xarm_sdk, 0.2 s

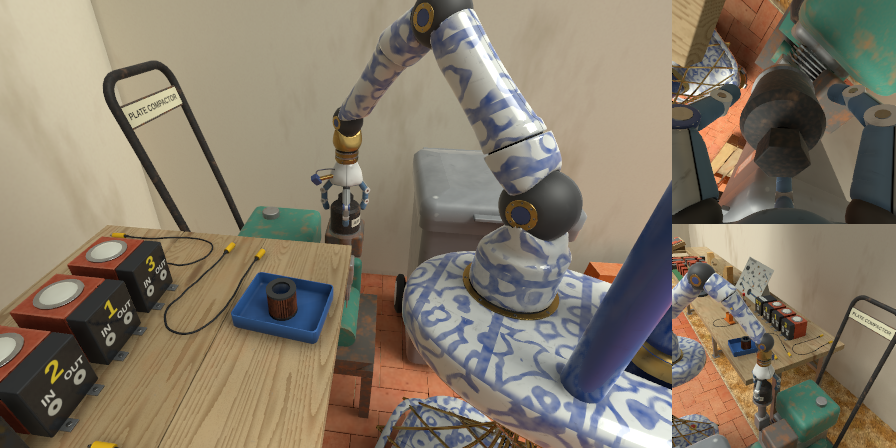R 504 -163 35, 0 0 -100, 55 -84 0, 100, tips 0 -58 147, 50 29 147, -51 29 147. Base. Camera 68 571 536, 45 -71 -54, -84 -54 1
arm.set_servo_cartesian([503.9, -162.9, 34.6, 180.0, -0.3, 33.1])
arm.set_gripper_position(601)
arm.move_thumb(0.0, -58.1, 146.6)
arm.move_index(50.3, 29.2, 146.7)
arm.move_middle(-50.5, 29.4, 146.6)
base.move(0.0, 0.0, 0.0)

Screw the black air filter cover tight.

arm.set_servo_cartesian([503.9, -162.7, 34.4, 180.2, -0.8, 63.6])
arm.set_gripper_position(605)
arm.move_thumb(0.0, -57.9, 146.6)
arm.move_index(50.6, 29.4, 146.7)
arm.move_middle(-50.7, 29.6, 146.4)
base.move(-0.1, -0.2, 0.0)
